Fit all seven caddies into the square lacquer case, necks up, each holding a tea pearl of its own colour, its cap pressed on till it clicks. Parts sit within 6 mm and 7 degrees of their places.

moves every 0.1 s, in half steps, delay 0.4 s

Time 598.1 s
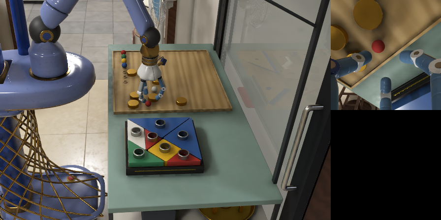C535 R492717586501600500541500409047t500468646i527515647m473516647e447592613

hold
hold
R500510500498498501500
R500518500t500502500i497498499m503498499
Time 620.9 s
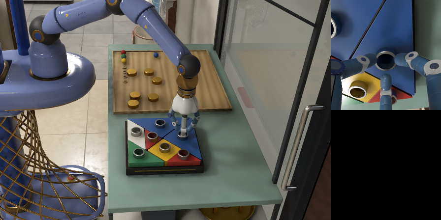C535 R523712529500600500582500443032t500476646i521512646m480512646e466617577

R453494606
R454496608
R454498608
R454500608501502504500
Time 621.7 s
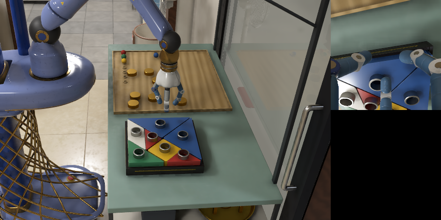C535 R508708565501600499582499443047t500468647i527515647m473516647e454597597

R454502608e460480551
R454504608
R454506608
R453504606
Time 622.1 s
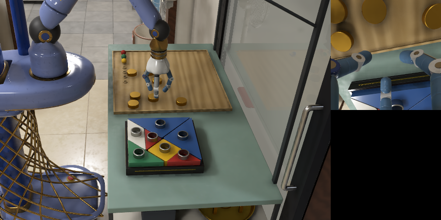C535 R498709587500600500582500442047t500468647i527515647m473516647e445590608

R453504606
R454506608
R454508608
R454508608
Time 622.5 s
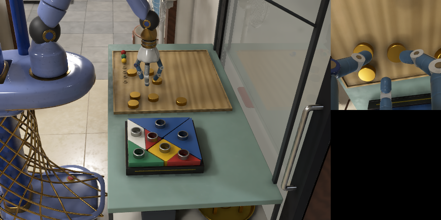C535 R489710610500600499582500442047t500468647i527515647m473516647e437586618

R456508608
R456510608502502499500
R453512606
R453512606503500501500
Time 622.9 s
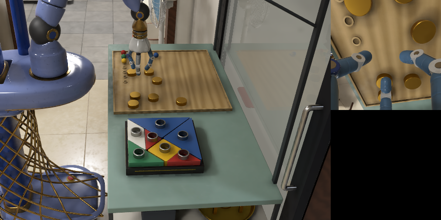C535 R479711632500600499582500442047t500468647i527515647m473516647e429585626

R454516604
R457520599
R464526582
R475532557
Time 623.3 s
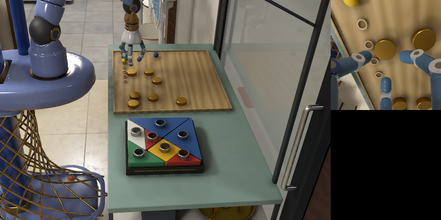C535 R469713655500600499581500442047t500468647i527515647m473516647e423587636

R487534530
R495530510
R500518500
hold
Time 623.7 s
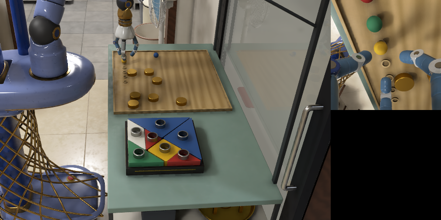C535 R461718673500600499581500442047t500468647i527515647m473516647e419591646

hold
hold
R497510499
R497518497t500503500i497498500m503498500
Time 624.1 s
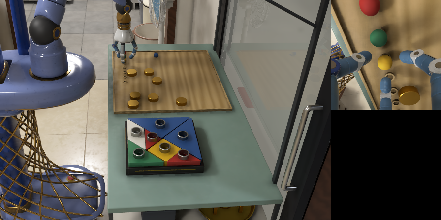C535 R460723676500600500581500442047t500468647i527515647m473516647e420595650

R497514497t500509500i492496500m508495500
R499504498t500512500i489494500m511493500
Rt500505499i497498499m503498499
Rt500508497i489494495m511494495
Rt500502500i497499500m503498500
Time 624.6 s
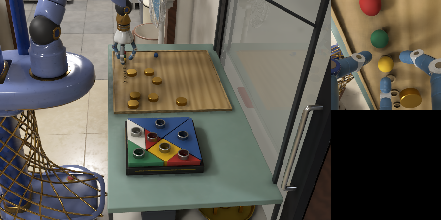C535 R460725676499600500581500442045t500469647i527515647m474516647e421596651

Rt500503501i498499501m502499501
Rt500504498i493496497m507496497
Rt500514493i481489488m519489488
Rt500519489i475485482m525486482
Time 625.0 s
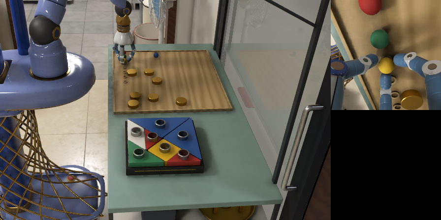C535 R460726675500600500581500442024t500480646i518510646m483510646e421596651

R500498500t500518490i477487484m523487484
R502488499t500519489i476486483m524487483
R503478495499500498500t500520489i474485482m525486482
R508468472i474485481m526486481
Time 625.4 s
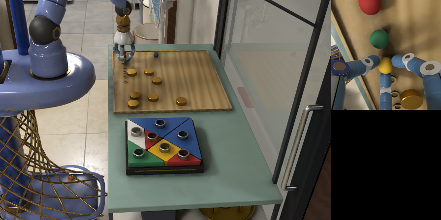C535 R460726675500600500581500442019t500482645i516509645m485508645e421596651

R514462447t500520489
R524462420e501466453
R529468404
R531474397
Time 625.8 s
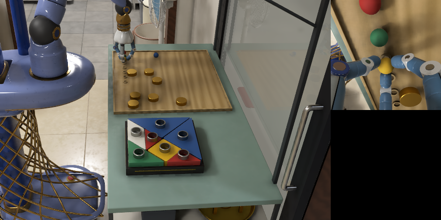C535 R460723675500600500581500442018t500483645i515509645m486508645e420595650

R532478392
R531482391
R531484391
R532486392
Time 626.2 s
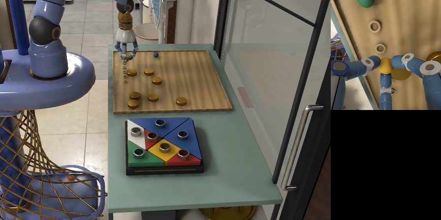C535 R464716660500600501581500442018t500483645i515509645m486508645e420588640

R532488392
R532488392
R531488391
R531490391
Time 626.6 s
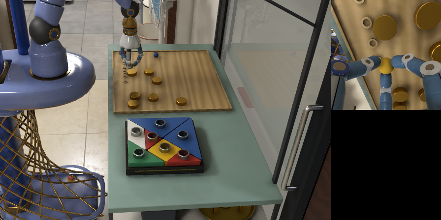C535 R471712638500600501581500442018t500483645i515509645m486508645e424583628

R531490391
R532492392
R530492393
R532492392
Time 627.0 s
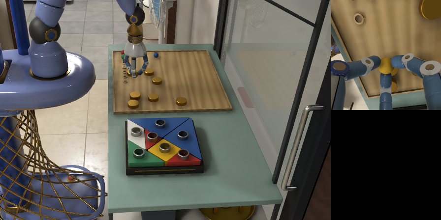C535 R477710615500600501581500442018t500483645i515509645m486508645e428582618

R531492391e534516470
R531494391e536520469
R532494392e535522461
R532496392
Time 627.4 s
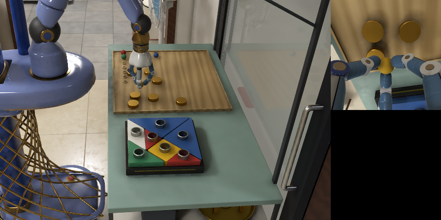C535 R483708593500600501581501442018t500483645i515509645m486508645e434583609

R531496391
R530496393
R529496391
R531496391
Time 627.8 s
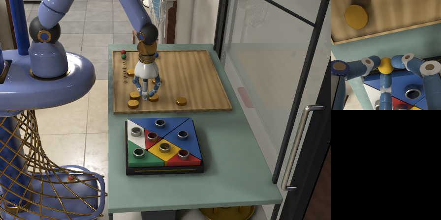C535 R490706570500600501581501442018t500483645i515509645m486508645e442587601

R532498392
R530500393
R530500393
R527502403
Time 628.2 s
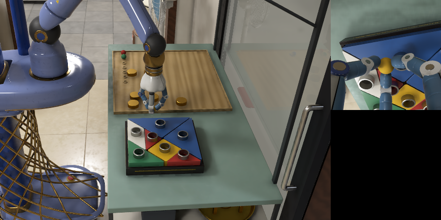C535 R496705547500600501581501442018t500483645i515509645m486508645e449593590

R523504417
R517504444
R511504465
R506504485
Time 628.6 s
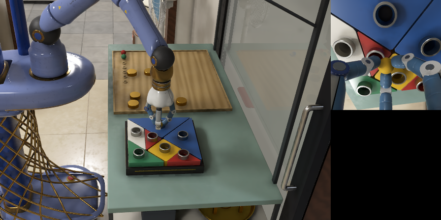C535 R503705525499600501581501442018t500483645i515509645m486508645e456603577

R501502496
hold
hold
R503504501
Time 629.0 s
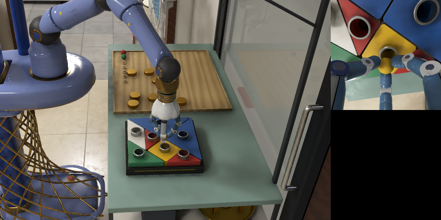C535 R506706512500600501581501442018t500483645i515509645m486508645e459611568

R505512503498500501500
R505522503
R503526501t500515492i479488486m520489487
R500524500t500505498i492496497m507496497
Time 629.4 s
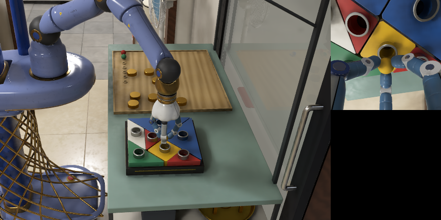C535 R507706511500600500581500442018t500483645i515509645m486508645e459612568

R498518501t500499500i501500500m499500500
Rt500499500i501501500m499501500
R500502500t500499500i501501500m499501500
Rt500498500i501501500m499501500
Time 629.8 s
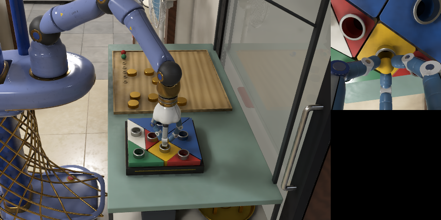C535 R508710511500600500581500442018t500483645i515509645m486508645e460614568

Ri502501499m499501499
hold
Rt500498500i502501500m497502500
R500496500t500497501i503501502m496502502
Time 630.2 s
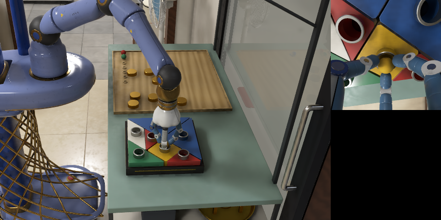C535 R507713511500600500581500442023t500480645i517510646m484510645e461615567

R499486503t500497501i503501502
R496478512t500494501i505503501m494503501
R489476537t500492500i506504500m493504500
R482480565t500494500m494503500
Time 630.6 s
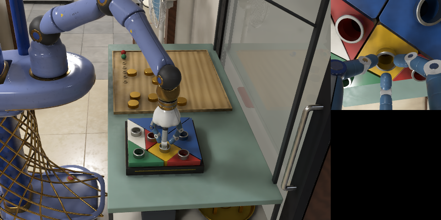C535 R507713511500600499581500442027t500478645i519511645m482511645e461615567

R476484592e482444567
R472488604
R470492611
R468496612
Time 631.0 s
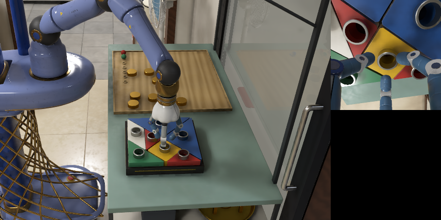C535 R506709514500600499581500442039t500472646i524514646m476514646e459610570

R470498613
R470498613
R470500611
R470500611
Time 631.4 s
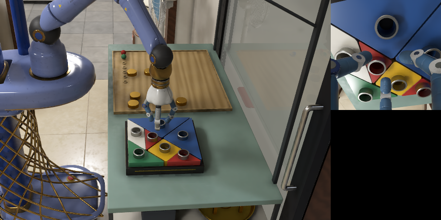C535 R501707535501600499581499442046t500469646i527515646m473515646e454599584

R470502611
R470502611
R470504611502502499500
R468504612
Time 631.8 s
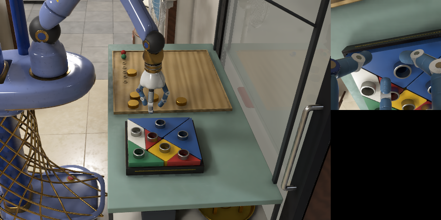C535 R494706559501600499581499442046t500469646i527515646m473515646e446590596

R470504611
R470504611
R470506611
R470506611e472498547
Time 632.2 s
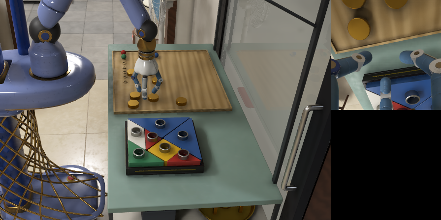C535 R488707582501600499581499441046t500469646i527515646m473515646e438585606

R468506612
R468508612
R469508609
R469508609503500501500
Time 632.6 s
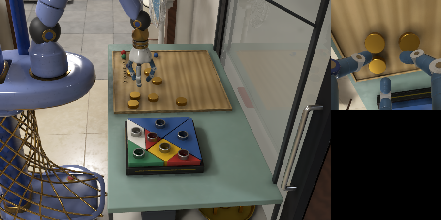C535 R482708605501600499581499441046t500469646i527515646m473515646e431582615

R468508612
R470510611
R470512611
R468512612
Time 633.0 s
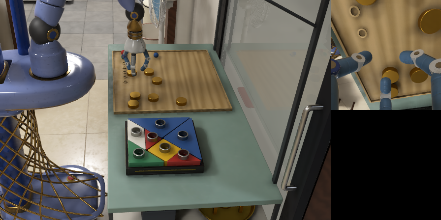C535 R475710628501600499581499441046t500469646i527515646m473515646e425583625

R467514610
R468516608
R470518607
R473520597
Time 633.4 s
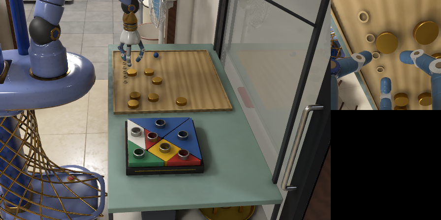C535 R469712652500600499581499441046t500469646i527515646m473515646e421586635

R478528575
R485534549
R495534523
R500526506
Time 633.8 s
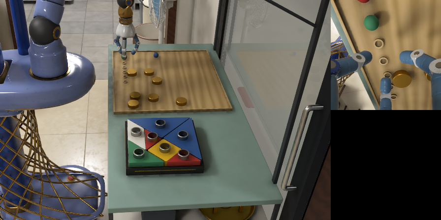C535 R462715674500600499581499441046t500469646i527515646m473515646e417591647

R500514500
R499504498
hold
hold
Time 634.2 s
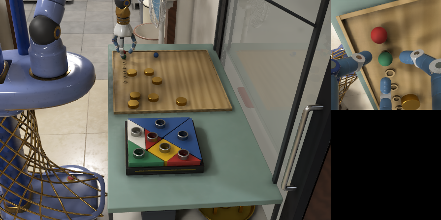C535 R459722686500600499581499441046t500469646i527515646m473515646e417598655

R500506500501502502500
R499512498t500502500i498499500m502499500
R499510498t500508500i493496500m507496500
R500504500t500511500i490494500m510495500
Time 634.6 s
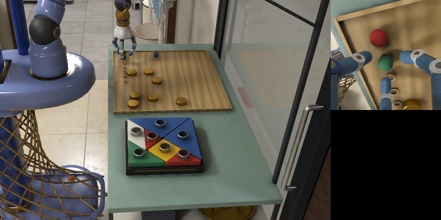C535 R459724686501600500581499441046t500469646i527515646m473515646e417599655

R500500500t500511500i490494500m510494500
Rt500503499i495497498m505497498
Rt500511495i486492493m514492493
Rt500519490i478487486m522487486
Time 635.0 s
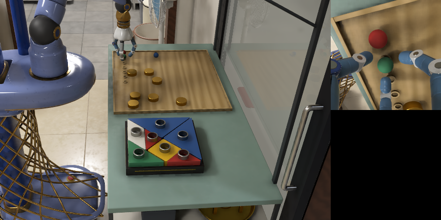C535 R459726686500600500580500440041t500472646i525514646m475514646e418600656

Rt500523488i473485482m527485482
R500498500i473485481
R500488500t500522487m527484481
R502476493
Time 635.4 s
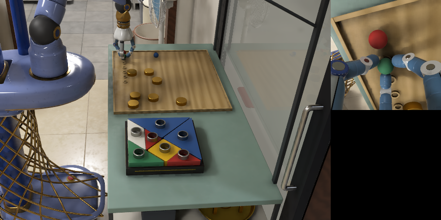C535 R459726686500600500580500440021t500481645i516509645m484509645e418600656

R504466469
R508462442
R512466416
R515470400
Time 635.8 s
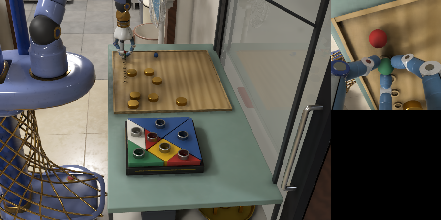C535 R459724686500600500580500440018t500483645i515509645m485509645e418599655

R516476391e504464444
R518480389
R517482387
R517484387
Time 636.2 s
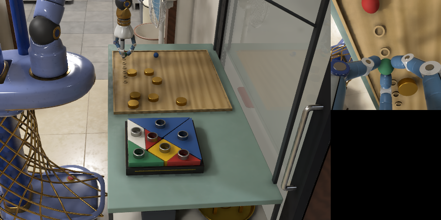C535 R461717673500600501580500440018t500483645i515509645m485509645e418592647

R517486387
R517488387
R516488385
R517490387
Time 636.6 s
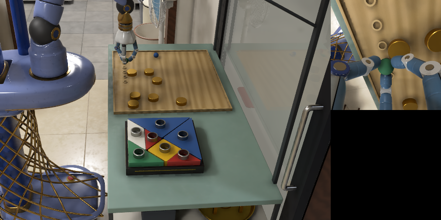C535 R464713649500600501580501440018t500483645i515509645m485509645e420585635

R517490387
R517492387t500522488i474483481
R516492385
R516492385
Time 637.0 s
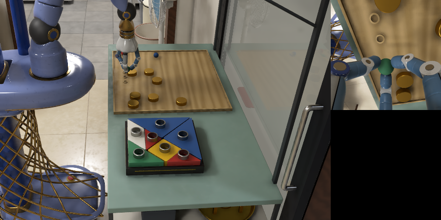C535 R467710626500600501580501440018t500483645i515509645m485509645e422581622

R517492387
R517494387
R517494387
R517494387e532512470
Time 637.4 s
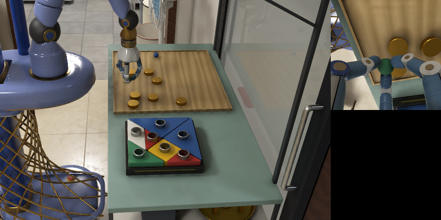C535 R471708602499600501580501440018t500483645i515508645m485509645e425579613

R515496387
R515496387
R516496385
R517496387i474484481m526484482
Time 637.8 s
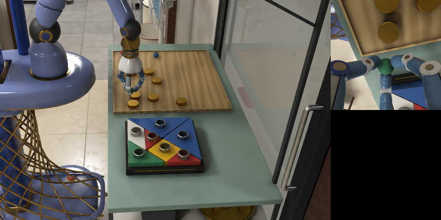C535 R474707579499600501580501440018t500483645i515508645m485509645e430581604

R515496387
R515498387
R515498387
R515498387
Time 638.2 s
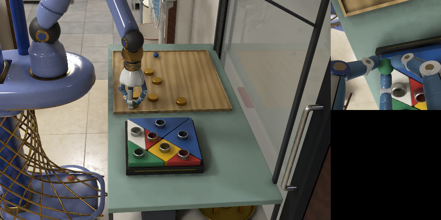C535 R477706555499600501580501440018t500483645i515508645m485509645e437584596

R515498387
R516500389
R515504400
R513504413i474485482m525483482
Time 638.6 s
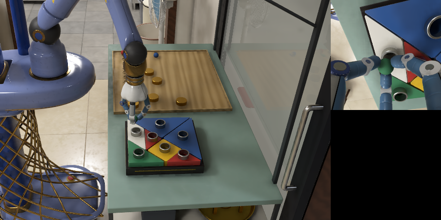C535 R481705532499600501580501440018t500483645i515508645m485509645e445591584

R509504438
R504504463
R503504484
hold
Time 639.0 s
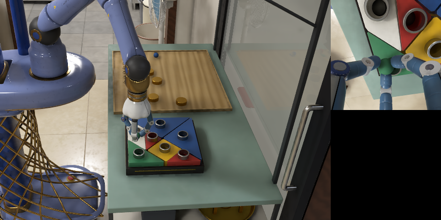C535 R484706510499600501580502440018t500483645i515508645m485509645e450600571

hold
hold
R503504503497500499500
R506510504
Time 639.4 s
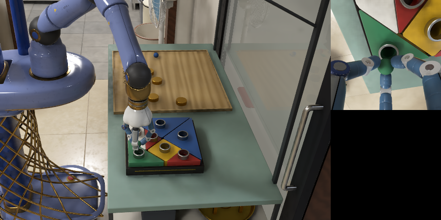C535 R485707502499600501580501440018t500483645i515508645m485509645e451605564

R506520504e512510504
R503526503t500517491i480488488m519487488
R503524503t500506498i493496497m507495497
R501516502t500499500i501500500m499500500
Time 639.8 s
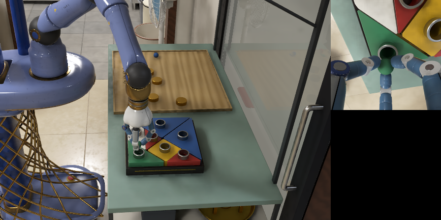C535 R485707503500600500580500440018t500483645i515508645m485508645e451605565

R500508500t500499500i501500500m499500500
Rt500499499i501501499m499501499
Rt500498499i501501499m499501499
Ri502501500m498501500
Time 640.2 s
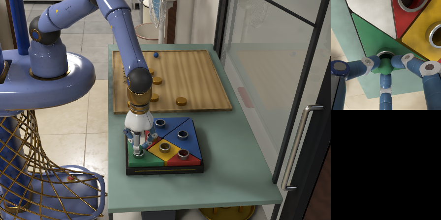C535 R486712503500600500580500440020t500482646i515509645m484509645e454607565

Rt500498500i502501500
Rt500498501i502501501m498501501
Rt500497501i503502501m498502501
R499490503m498502501
